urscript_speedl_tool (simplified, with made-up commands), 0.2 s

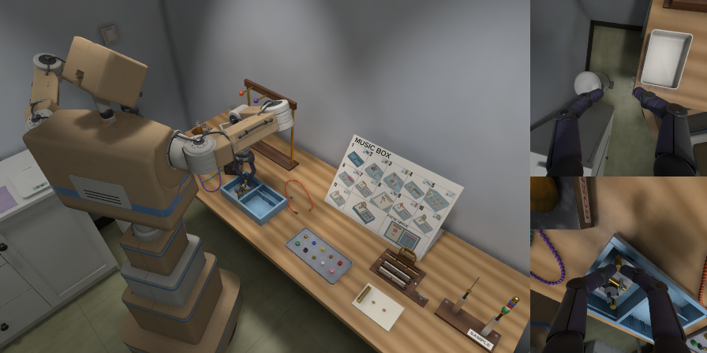R -122 1017 1082, 0 100 1, 98 0 -18, 4, tips 0 -11 146, 0 9 146. L -631 917 1377, 8 95 31, 83 10 -54, 44, tips 0 30 146, 0 -30 146. Base. Camera 1069, -3 69 73, 100 4 0

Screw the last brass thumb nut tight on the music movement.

right: speedl(in_tool([0.000, 0.000, 0.013, -0.02, 0.00, 0.68]), a=5)
right: rq_move(247)
right: set_thumb([0.000, 0.000, 0.000])
right: set_index([0.000, 0.000, 0.000])
left: speedl(in_tool([-0.001, 0.001, -0.002, 0.00, 0.00, 0.00]), a=5)
left: rq_move(167)
left: set_thumb([0.000, 0.000, 0.000])
left: set_index([0.000, 0.000, 0.000])
set_base([0.000, 0.000, 0.00])
